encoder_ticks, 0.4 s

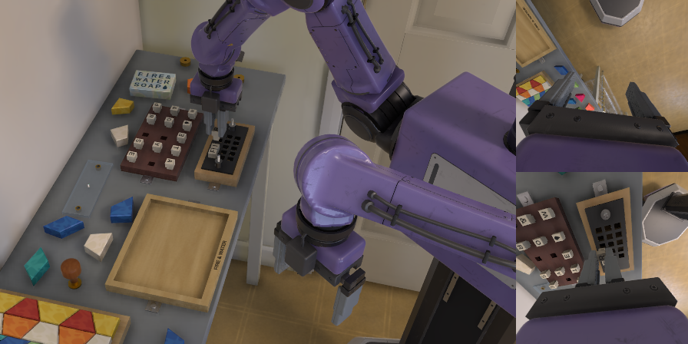R joints 157 12 -73 128 43 -44 -119, 167 -558 77, 0 0 -100, -53 85 0, 15. L joints 132 5 76 82 99 108 -143, 419 -67 279, 0 0 -100, 0 100 0, 94. Torso joints 727. Camera 821 213 973, -50 -49 -71, -73 68 5
3834,2185,1212,3509,2536,1546,689,15,3555,2104,2917,2977,3169,3276,417,94,727

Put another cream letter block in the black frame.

3831,2216,1226,3514,2534,1592,639,0,3555,2104,2917,2978,3169,3275,418,94,728
